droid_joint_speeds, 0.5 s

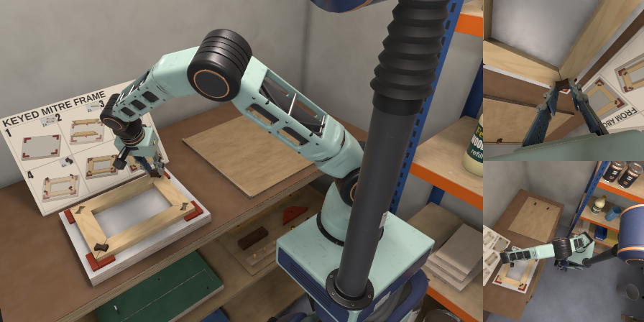R joints -56 44 -30 87 -4 48 81, 567 247 87, 30 -28 -91, 70 72 1, 29. Torso joints 358. Base. Camera -281 518 732, 65 -46 -60, -60 -80 -4

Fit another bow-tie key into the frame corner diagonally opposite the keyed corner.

[0.00, 0.03, 0.01, 0.00, 0.01, -0.03, 0.01, 0.86, 0.000, 0.000, 0.000, 0.000]
